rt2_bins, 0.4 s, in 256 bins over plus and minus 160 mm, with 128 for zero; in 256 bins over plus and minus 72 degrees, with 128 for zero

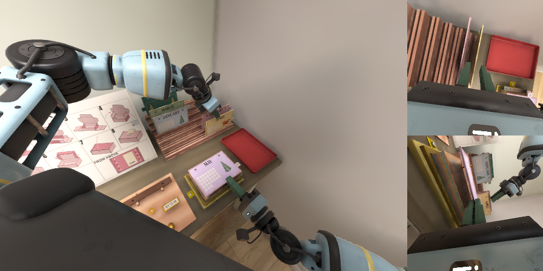R 425 22 64, 54 84 0, -1 1 100, 3. L 660 161 146, 43 -26 -87, -56 -83 -3, 22. Base. Head 22 47. Camera 200 30 516, 63 25 -73, 37 -93 0

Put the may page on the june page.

0 128 128 126 124 131 128 255 129 129 110 128 128 129 205 128 128 128 128 128
